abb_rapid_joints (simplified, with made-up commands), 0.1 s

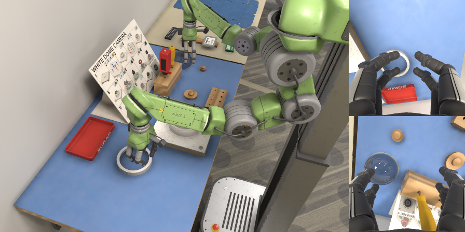R joints 21 -7 55 59 128 137 -5, 482 -352 130, 0 0 -100, -38 92 0, 123, tips 18 -69 147, 18 69 146, -18 69 147, -18 -69 147. L joints 20 -26 76 61 57 -144 -68, 435 326 169, 0 0 -100, 26 97 0, 27, tips 19 22 147, 18 -22 146, -18 -21 146, -18 22 147. Torso joints 843. Base. Camera 143 904 1042, 21 -66 -72, -95 -32 2
T_ROB_R: MoveAbsJ [21.2,-7.2,55.3,59.0,128.4,136.9,-5.4], v10, fine, tool0;
T_ROB_R: g_MoveTo 122.7;
T_ROB_R: Set_thumb [18.2,-69.3,146.7];
T_ROB_R: Set_index [18.4,69.5,146.4];
T_ROB_R: Set_middle [-18.4,68.9,146.8];
T_ROB_R: Set_ring [-18.4,-68.5,147.1];
T_ROB_L: MoveAbsJ [20.1,-26.1,75.6,61.4,57.1,-143.8,-68.2], v10, fine, tool0;
T_ROB_L: g_MoveTo 27.4;
T_ROB_L: Set_thumb [18.7,21.7,146.7];
T_ROB_L: Set_index [18.4,-21.7,146.3];
T_ROB_L: Set_middle [-18.4,-21.1,146.3];
T_ROB_L: Set_ring [-18.4,21.6,146.6];
Set_torso [842.8];
Set_base [0.0,0.0,0.0];

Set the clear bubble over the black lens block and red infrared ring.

T_ROB_R: MoveAbsJ [23.2,-1.6,52.9,54.6,130.2,134.4,-10.2], v300, fine, tool0;
T_ROB_R: g_MoveTo 122.5;
T_ROB_R: Set_thumb [18.2,-69.2,146.8];
T_ROB_R: Set_index [18.4,69.4,146.5];
T_ROB_R: Set_middle [-18.4,68.8,146.9];
T_ROB_R: Set_ring [-18.4,-68.6,147.0];
T_ROB_L: MoveAbsJ [20.1,-26.2,75.6,61.5,57.1,-143.8,-68.2], v20, fine, tool0;
T_ROB_L: g_MoveTo 27.5;
T_ROB_L: Set_thumb [18.7,22.5,146.4];
T_ROB_L: Set_index [18.4,-21.6,146.3];
T_ROB_L: Set_middle [-18.4,-20.7,146.4];
T_ROB_L: Set_ring [-18.4,21.4,146.6];
Set_base [0.1,-0.1,0.0];
